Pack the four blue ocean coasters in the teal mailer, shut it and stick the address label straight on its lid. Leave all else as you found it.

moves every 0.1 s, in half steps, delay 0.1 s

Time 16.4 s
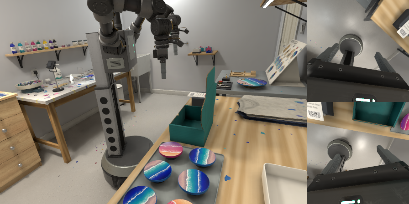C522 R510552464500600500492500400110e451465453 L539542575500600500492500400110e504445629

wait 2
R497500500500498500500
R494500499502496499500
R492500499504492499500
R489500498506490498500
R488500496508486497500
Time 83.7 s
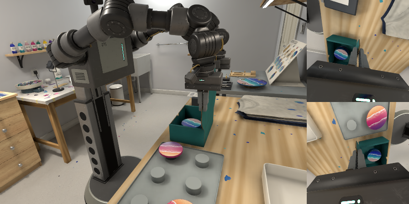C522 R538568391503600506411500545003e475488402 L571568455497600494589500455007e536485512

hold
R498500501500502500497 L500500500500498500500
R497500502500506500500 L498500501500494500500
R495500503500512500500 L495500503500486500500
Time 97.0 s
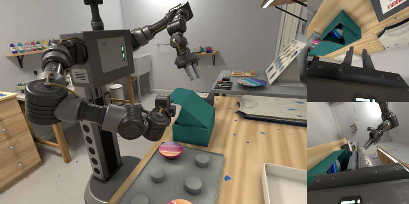C522 R512569425530500595498400501006e424539364 L550560468528581449595482525026e551478556

R503522498479500463500 L471502445516540501500
R505522497479500463500 L464506435514540500500e483494431
R505520497480502465500 L459510434514540500500
R505520497480502465500 L459510434517540500500
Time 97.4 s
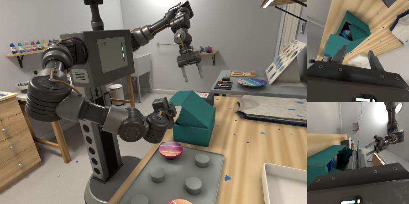C522 R513574424530504595471405514006e427537364 L544560456512587452598482493063e548477544

R507518495480502465500 L459510434517540500500
R509518496480500465500 L461512434514538500500
R509518496479500463500 L465520439513534501500
R509518496479500463500 L468528447510526500500
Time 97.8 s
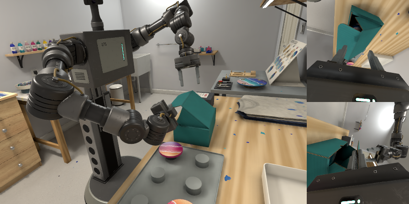C522 R514577423532508594450417525006e429535364 L537562443500592460593485465063e543478528

R509516496480500465500 L476534458506516501500
R511514495481500467500 L484534470
R509510496486502473500 L491526484
R508506497489502481500 L494518492
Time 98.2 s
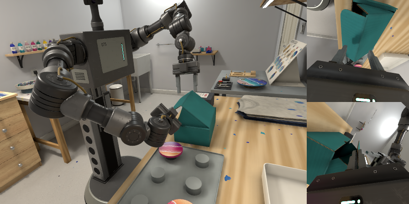C522 R516580422534511593432434533006e431535365 L532569435496593464589487456063e540482519

R503504500
hold
R500500500499500498500 L500500500
hold
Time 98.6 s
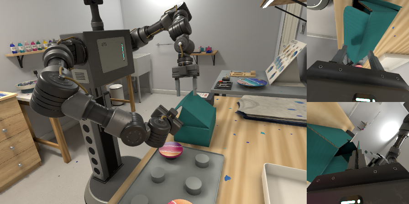C522 R517581422536512593429439535005e431535365 L532570435496593464589487456063e540483519

hold
hold
L500506497
L499514496
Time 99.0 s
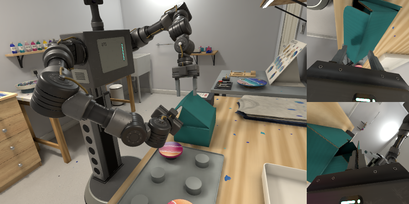C522 R517581422536512593429439535005e431535365 L532570434496593464589487456063e540483518

L499524491499500498500
L498530490
L498528490
R500500500499500498510 L499522491
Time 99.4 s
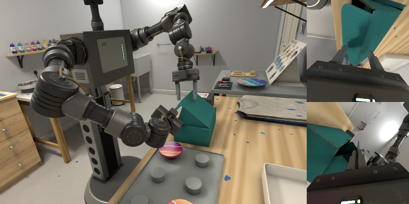C522 R517581422536512593429439535005e431535365 L532576433497593463589486456063e540487516

R500500500499500498509 L499512496
hold
hold
R500500500
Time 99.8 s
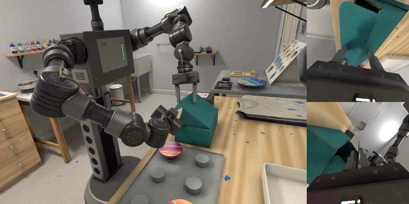C522 R517581422536512593428440535014e431535365 L531577432497593463589486456064e540488515

R496498491
R490496478
R476490456
R472486439498502501497
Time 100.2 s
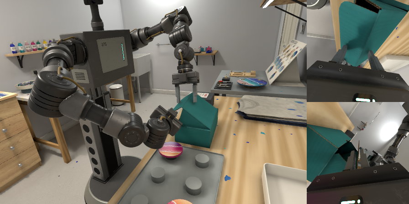C522 R515581419536512593428440535014e430534364 L531577432497593463589486456064e540488515

R488484438491504509500
R511484446483506517500
R541484454471510528497
R561484455464512535500
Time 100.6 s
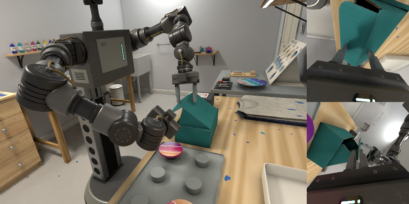C522 R515577407538525589436437545007e427525362 L531577432497593463589486456064e540488515

R574482456457514540497
R576486459455516541500
R584494478457516540500
R593506501460516538500
